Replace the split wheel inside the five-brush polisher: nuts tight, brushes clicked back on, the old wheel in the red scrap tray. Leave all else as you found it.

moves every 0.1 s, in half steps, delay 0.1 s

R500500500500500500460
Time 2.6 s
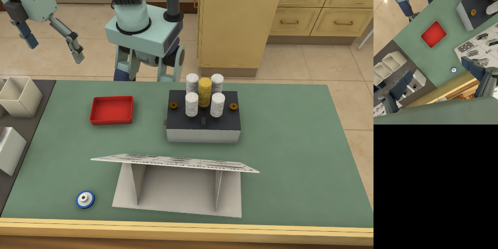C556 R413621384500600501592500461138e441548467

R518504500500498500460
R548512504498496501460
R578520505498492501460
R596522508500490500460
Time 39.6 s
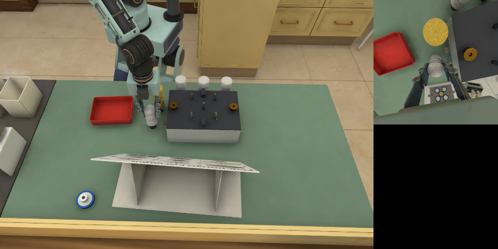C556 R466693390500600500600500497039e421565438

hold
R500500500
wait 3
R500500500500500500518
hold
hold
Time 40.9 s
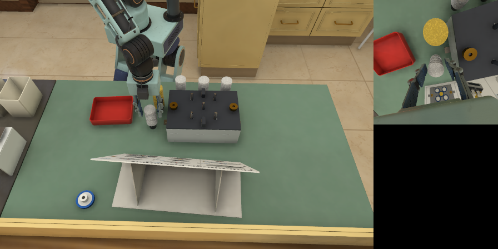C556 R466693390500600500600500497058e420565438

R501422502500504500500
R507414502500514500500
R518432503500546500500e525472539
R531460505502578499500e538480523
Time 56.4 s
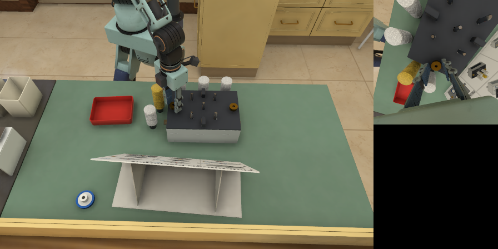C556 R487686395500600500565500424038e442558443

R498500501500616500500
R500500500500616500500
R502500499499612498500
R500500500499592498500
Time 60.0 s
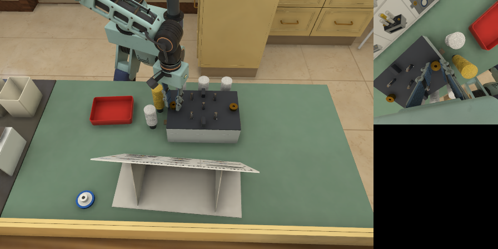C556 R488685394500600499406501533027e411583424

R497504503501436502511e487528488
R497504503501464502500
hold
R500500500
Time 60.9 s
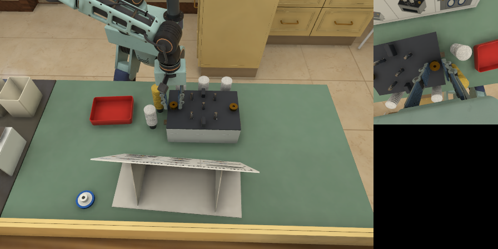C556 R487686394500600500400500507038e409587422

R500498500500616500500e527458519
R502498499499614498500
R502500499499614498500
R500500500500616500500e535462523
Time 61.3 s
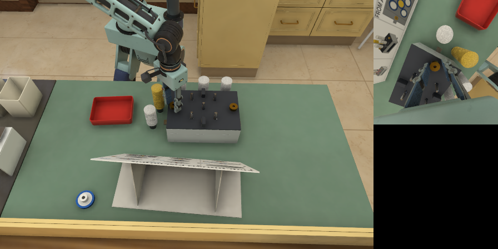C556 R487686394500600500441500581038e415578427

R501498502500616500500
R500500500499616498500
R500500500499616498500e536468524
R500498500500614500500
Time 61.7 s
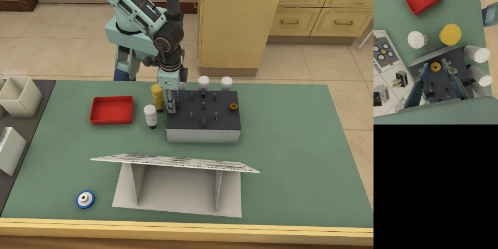C556 R487686395500600500526500596038e423569433

R502498499500614500500
R503498500499616498500
R500500500499616498500e534480521
R500500500500616500500
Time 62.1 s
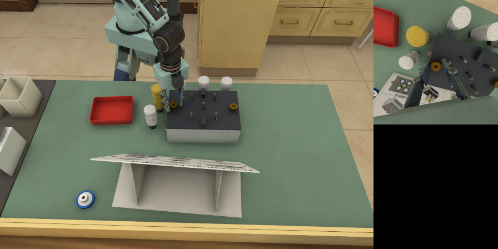C556 R487686395500600500591500542038e432563438

R500500500502616499500
R500498500499616498500
R500498500499614498500
R501500502500614500500e526492515
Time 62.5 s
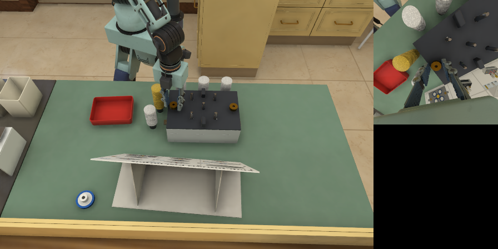C556 R487686394500600500589500455038e440559442

R500500500500614500500
R499500498500614500500
R500500500499614498500
R500500500499614498500
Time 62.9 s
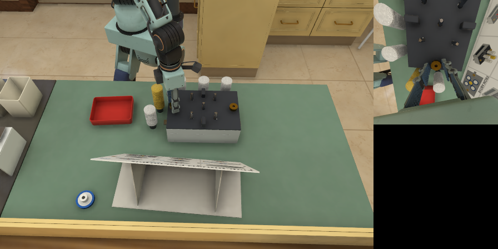C556 R487686394500600500522500402038e446557446

R501500502500610500500
R503500500500586500500
R500500500500558500477
R497500500500530500500
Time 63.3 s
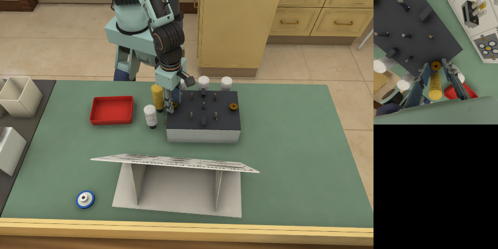C556 R488686394500600500446500416038e452556449

R500500500
hold
hold
hold
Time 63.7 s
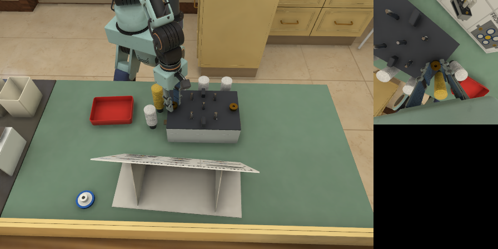C556 R487686394500600500435500424027e453556449

R500500500500492500500
R500500500500450500500e482502491
R500500500500408500500
R500500500500388500500
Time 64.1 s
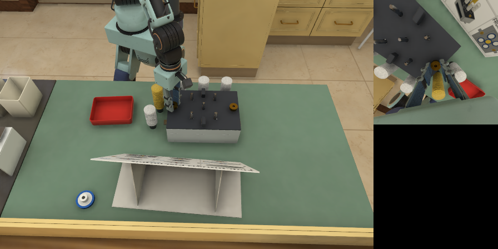C556 R487686394500600500448500414027e451556448

R501500502501384502500
R500500503500384503500
R500500503500384500500e469508485
R500500503501386502500
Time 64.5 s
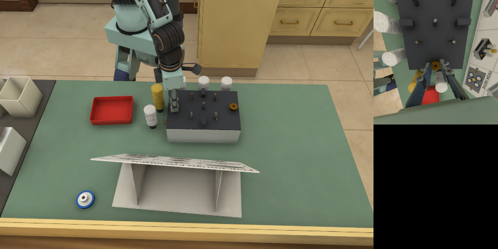C556 R487686394500600500532500405027e446557446

R500500503501386502500
R500500503501384502500e463514478
R498500501501382502500
R497500503501384502500
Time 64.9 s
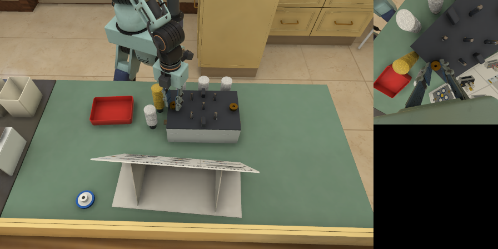C556 R487686394500600500589500455027e439559442

R497502503501384502500
R497502503501386502500e461524475
R497502503500386503500
R497502503500384503500
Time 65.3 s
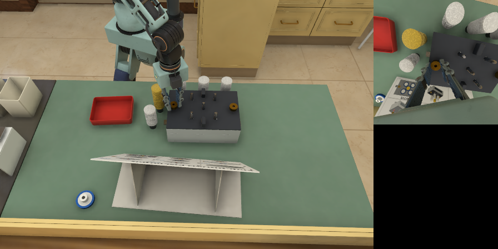C556 R488686394501600500587499550027e430563437

R497502503501384504500e460532471
R497502503501384504500
R495502504500384503500
R494502502501384502500e462538474
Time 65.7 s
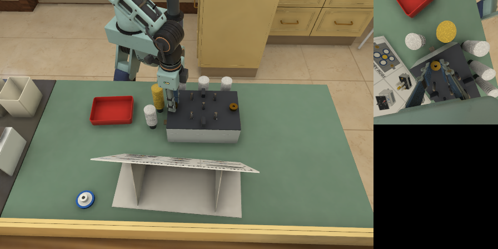C556 R488685394500600500516500599027e422570432

R494502502501384502500
R496502501500386503500e465544474
R496504501500384503500
R496504501501386502500
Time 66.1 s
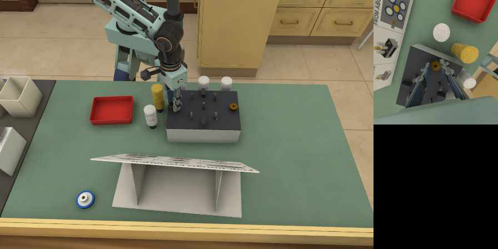C556 R488685394500600500433500574027e414579426

R496504501501390502500e475542479
R496504501501412502500
R496504501501440502511
R496504501500468503500
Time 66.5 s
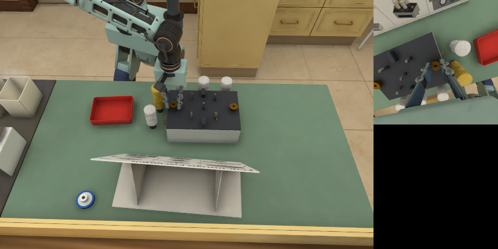C556 R488685394501600500400501506027e408587422

hold
hold
R501500502500510500500
R500500500500550500500e507486505
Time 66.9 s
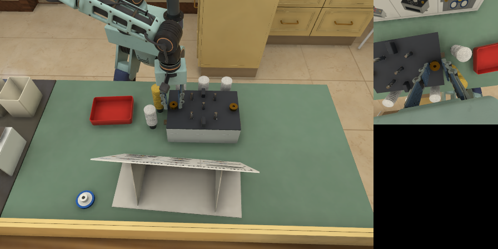C556 R487686394500600499400500491038e408588422

R500500500500592500500
R500500500500614500500
R500498500499618498500e527458522
R500498500499618498500
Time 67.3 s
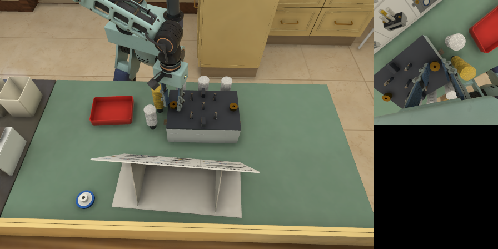C556 R487686394499600500412499548038e412582424

R500500500499616498500
R502500499500618500500e536460524
R501498502500618500500
R500498500499616498500e535466526
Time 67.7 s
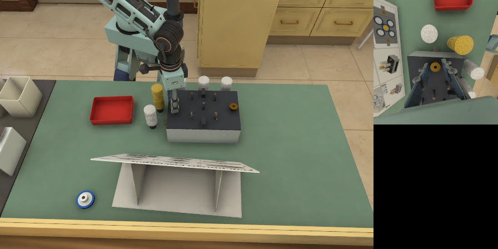C556 R487686394500600500472500596038e419573429

R500498500499618498500
R500500500499616498500
R502500499500618500500
R501500502502616499500e535478520
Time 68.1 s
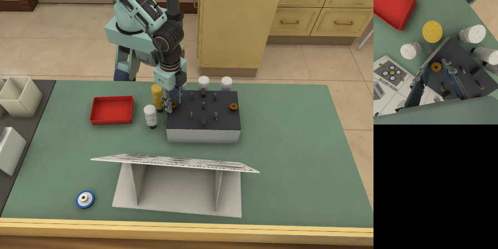C556 R487686394500600500567500574038e428565436

R500498500499614498500
R500498500499614498500
R500498500500616500500e534486518
R500500500500616500500
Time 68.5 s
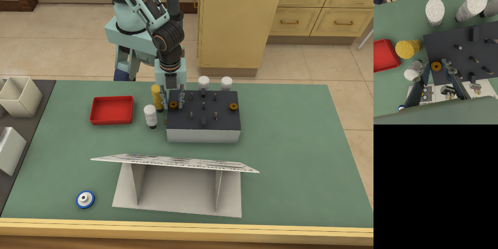C556 R487686395500600500600500495038e436560441

R500500500499616498500
R501500502499616498500
R500500500500614500500
R502500499500594500500e519496507
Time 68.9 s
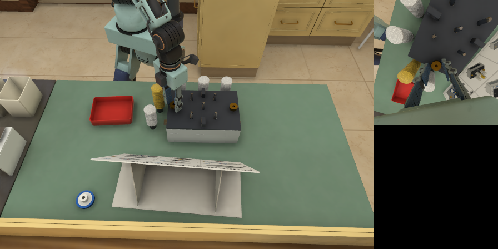C556 R487686395500600500559500419038e443558445

R502498499500568500477
R497500500500538500500
R500500500500512500500
hold
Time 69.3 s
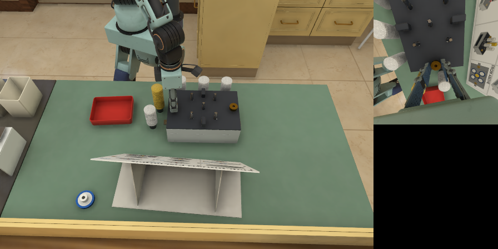C556 R487686394500600500510500401033e447557446

hold
hold
hold
hold
R500500503500450500500
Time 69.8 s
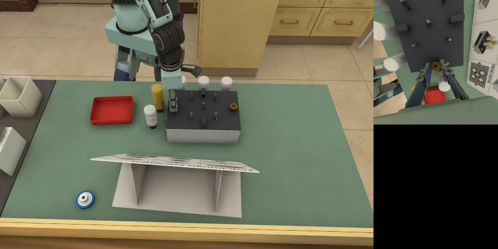C556 R487686394500600500508500400027e447557446

R500500503500402500500
R498500501500384500500
R498500501501382502500e466512482
R500500503501382502500
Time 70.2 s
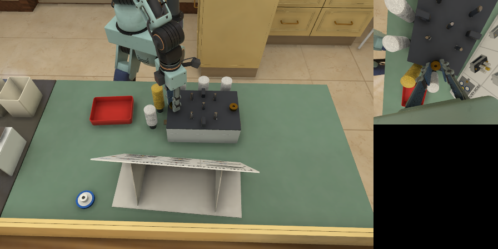C556 R487685394500600500562500422027e443558444

R498502501501382502500
R497502503501384502500e462516477
R497502503501382502500
R497502503501382502500
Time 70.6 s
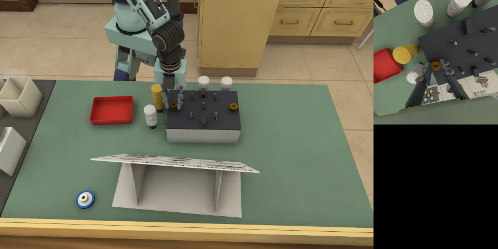C556 R488685394500600500599500488027e435561440

R497502503500382503500e460526474
R497502503500382503500
R497502503500384503500
R497502503500382503500
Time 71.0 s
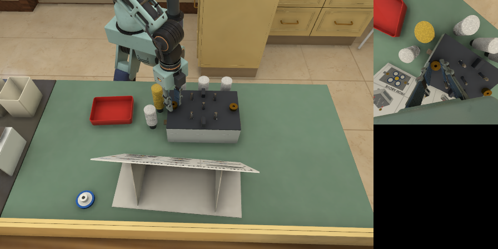C556 R488685394501600500563500577027e426566435

R497502503500384503500e461538473
R497502503500384503500
R496500501500382503500
R496498501500382503500e465542474
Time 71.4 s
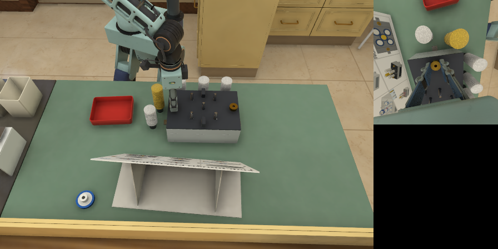C556 R488685394501600500479500598027e418573430

R496496501501386502500
R496496501501412502500
R496498501501442502500
R497498503500470500500
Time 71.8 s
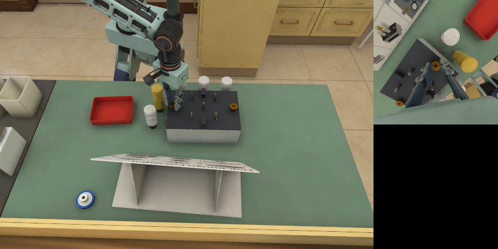C556 R488684394500600500415500553027e411581425

R497500503500490500500
hold
hold
R497486503
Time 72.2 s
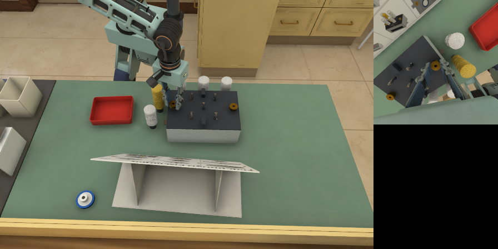C556 R488684394501600499409501541027e410583425

R497470500501504502500
R492448491501526502500e498478520
R489438481500552500500e502468527
R483464470500580500500e511468525
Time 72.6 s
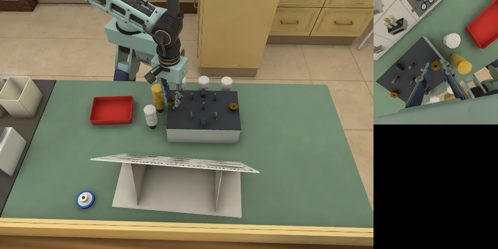C556 R487678394500600500412500548027e410580427

R480502464500598500500e520476514
R479522460500606500500e524482506
R476524460498608501500e525484505
R476524460497606500500e525486502
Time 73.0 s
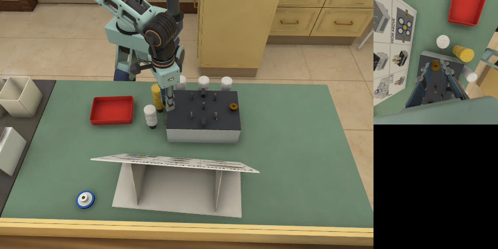C556 R483676386500600501465499594027e414574431

R476524460497608500500e524488501
R478522461499606498500
R476522460499608498500
R476522460498608501500
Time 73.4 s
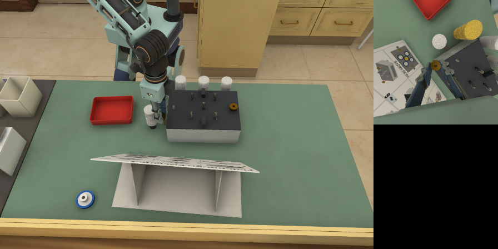C556 R478681378500600500535500594027e419572430

R478526461498608501500e525504487
R479536460497604500500
R477552464499596498500
R487576475499566498500
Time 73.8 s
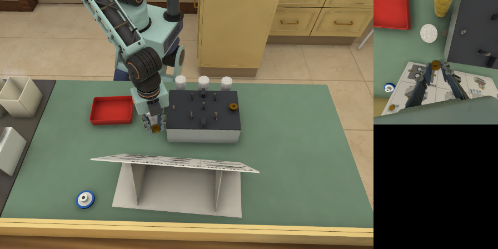C556 R473688369500600500596500529027e425573427

R494592490498532501500
R497582497498512501500
R500562500
R500536500
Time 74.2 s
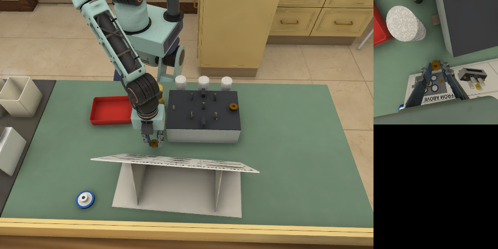C556 R471704365500600501600500496027e429581420

R500518500
hold
R500504500
hold
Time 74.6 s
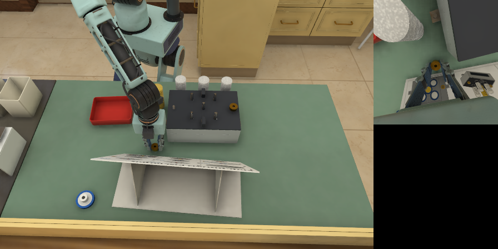C556 R471710365500600500600500496027e429583418

hold
R500500500
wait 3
R500500500500500500517
hold
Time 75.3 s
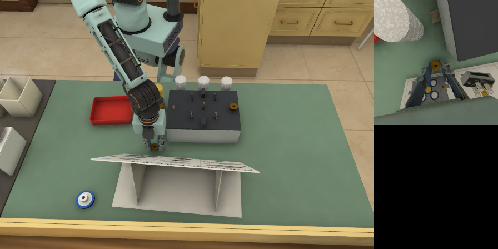C556 R471710365500600500600500496027e429583418

hold
hold
hold
hold
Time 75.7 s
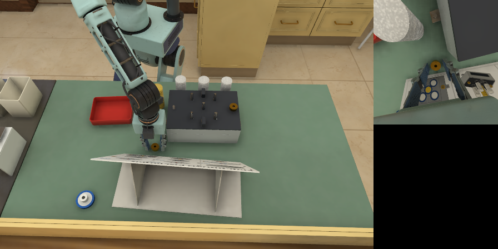C556 R471710365500600500600500496044e429583418

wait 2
R500470500
R500438500
R500412503
R503396503
